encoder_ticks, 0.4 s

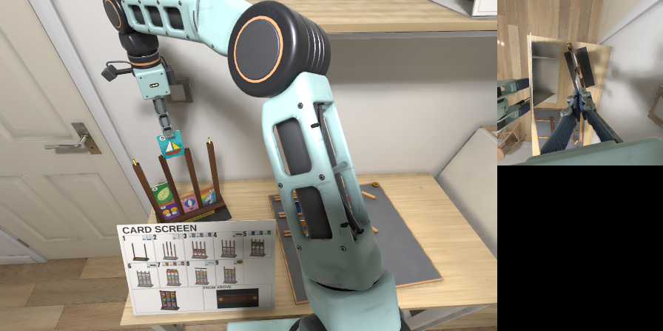R joints -13 42 37 62 -24 84 114, 532 322 428, 0 -1 -100, 93 38 0, 1. Torso joints 443. Base. Camera 0 131 830, 69 -4 -72, -5 -100 0
1896,2523,2474,2754,1772,2999,3344,1,443,0,0,2048

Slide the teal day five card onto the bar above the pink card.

1899,2528,2469,2779,1771,2970,3347,0,443,0,0,2048
